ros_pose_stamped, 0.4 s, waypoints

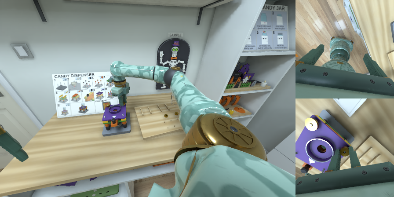R 539 -445 127, 0 0 -100, 12 -99 0, 23. L 411 18 285, 0 0 -100, 0 -100 0, 110. Base. Head -60 32. Camera 143 -77 479, 43 -73 -53, -86 -51 0
right_pose: {position: {x: 0.5390, y: -0.4451, z: 0.1266}, orientation: {x: 0.998, y: 0.060, z: -0.001, w: 0.002}}
right_gripper: {position: 0.0232}
left_pose: {position: {x: 0.4113, y: 0.0183, z: 0.2853}, orientation: {x: -1.000, y: 0.000, z: 0.000, w: 0.000}}
left_gripper: {position: 0.1100}
base: {forward: 0.0000, left: 0.0000, turn_left: 0.000}
head: {pan: -1.039, tilt: 0.555}

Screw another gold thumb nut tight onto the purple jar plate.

right_pose: {position: {x: 0.5395, y: -0.4447, z: 0.1249}, orientation: {x: 0.922, y: -0.388, z: 0.000, w: 0.001}}
right_gripper: {position: 0.0136}
left_pose: {position: {x: 0.4119, y: 0.0178, z: 0.2850}, orientation: {x: -1.000, y: 0.000, z: 0.000, w: 0.000}}
base: {forward: 0.0001, left: 0.0001, turn_left: 0.000}
